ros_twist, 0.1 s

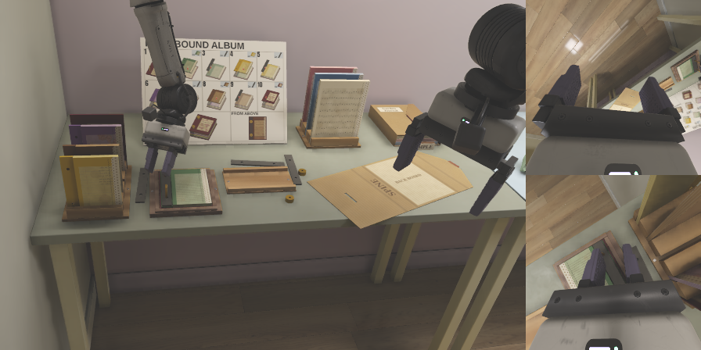R 280 -406 89, 70 19 -69, 28 -96 2, 30. L 472 183 389, 9 -14 -99, -24 -96 12, 94. Base. Camera 1021 177 693, -77 -33 -54, -45 89 9

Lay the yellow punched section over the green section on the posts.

right_twist: {linear: {x: 0.045, y: -0.004, z: 0.025}, angular: {x: 0.01, y: -0.02, z: -0.71}}
right_gripper: {position: 0.030}
left_twist: {linear: {x: 0.000, y: 0.000, z: 0.000}, angular: {x: 0.00, y: 0.00, z: 0.00}}
left_gripper: {position: 0.094}
cmd_vel: {linear: {x: 0.000, y: 0.000}, angular: {z: 0.00}}
